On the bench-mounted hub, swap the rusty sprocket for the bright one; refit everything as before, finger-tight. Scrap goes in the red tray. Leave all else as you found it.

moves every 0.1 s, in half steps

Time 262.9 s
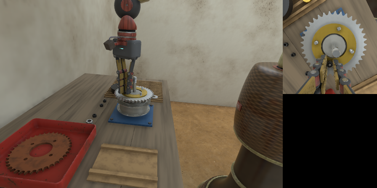C524 R489560393500600500576500435013e571423395

R502496500500620500500
R502496500500612500510
R502496500500574500509
R502496500500532500500
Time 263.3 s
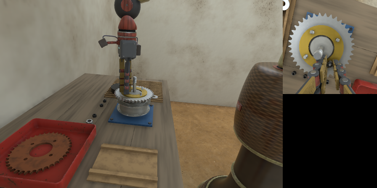C524 R489560393500600500522500402013e571423395

hold
hold
R502496502
hold
hold
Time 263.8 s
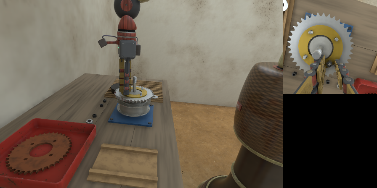C524 R489560393500600500521500402022e571423395

hold
R502496502500454500500
R502496502500406500500
R502496502500380500500
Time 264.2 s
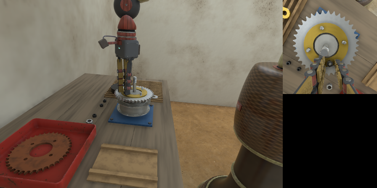C524 R489560393500600500558500419022e571423395

R504496501498380500500
R504496501498380500500
R504496501498380500500
R502496502500380500500
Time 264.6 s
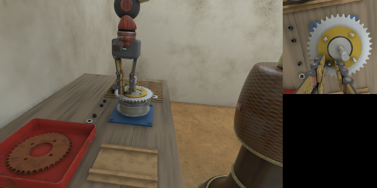C524 R489560393500600500599500489022e571423395

R502496502500380502500
R502496500498380500500
R502496502498380500500
R500496502498380500500
